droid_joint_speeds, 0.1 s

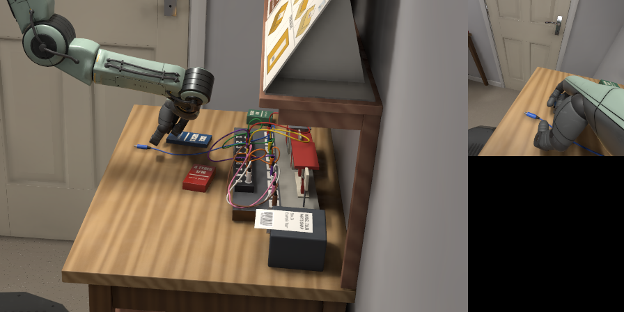R joints 9 13 69 40 -101 -74, 446 78 38, -44 11 -89, 25 97 0, 21, tips 22 28 129, 22 85 131, 8 52 90, -13 48 80. Torso joints 794. Camera 402 -1720 866, 12 89 -44, 99 -11 5

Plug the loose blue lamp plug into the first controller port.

[-0.04, -0.14, 0.02, 0.00, 0.12, -0.05, 0.83, -0.001, 0.018, 0.000, -0.001, -0.031, 0.000, 0.000, 0.000, 0.000, 0.000, 0.000, 0.000, 0.000]
